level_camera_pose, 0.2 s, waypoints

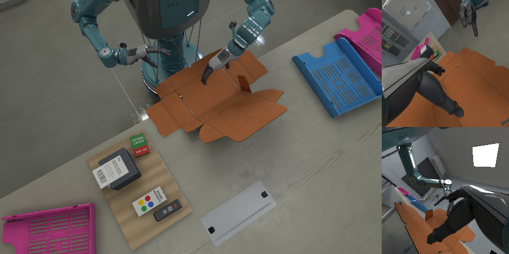R -125 882 618, 85 53 -6, 53 -85 -4, 96, tips 15 -12 123, 21 106 124, 4 107 125. L 102 860 536, 0 100 0, 84 0 54, 96, tips 15 13 123, 21 -106 124, 4 -106 126. Base. Camera 1744, 0 94 33, 100 0 0
R469721405585553494553415496096t500500500i500500500m500500500 L526715384500600500584500554096t500500500i500500500m500500500 B500500500

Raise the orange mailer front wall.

R469721405585553493553415496096t499499500i500501501 Lt500499500i501500500 B506483527
